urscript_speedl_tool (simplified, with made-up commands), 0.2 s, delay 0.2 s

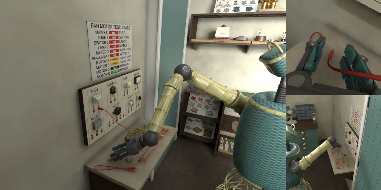R -145 660 804, -86 51 6, 7 -1 100, 44. Base. Camera 1500, 1 34 94, 100 -2 0

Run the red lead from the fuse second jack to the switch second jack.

speedl(in_tool([0.003, 0.000, 0.001, 0.00, 0.00, 0.00]), a=5)
rq_move(153)
set_base([0.000, 0.000, 0.00])
